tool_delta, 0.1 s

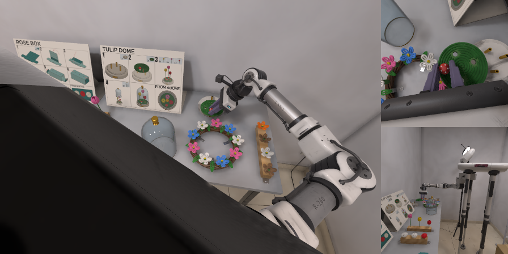R 96 521 509, -57 81 11, 17 -1 99, 21. Base. Head 34 52. Camera 636, 0 78 62, 100 0 0

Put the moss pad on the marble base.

R499519503499500499499
